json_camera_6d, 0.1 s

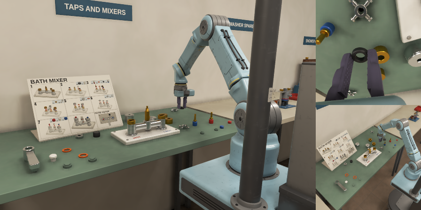R 116 6 1311, -2 98 21, -89 8 -44, 23. Base. Camera 397, 1 -98 -21
{"arm": {"position": [0.116, 0.006, 1.311], "rotation": [0.450, 0.196, -0.871, -0.893, 0.080, -0.444], "gripper": 0.023}, "base": [0.000, 0.000, 0.000]}

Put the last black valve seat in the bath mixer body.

{"arm": {"position": [0.079, 0.003, 1.275], "rotation": [0.442, 0.197, -0.875, -0.897, 0.078, -0.436], "gripper": 0.020}, "base": [0.000, 0.000, 0.000]}
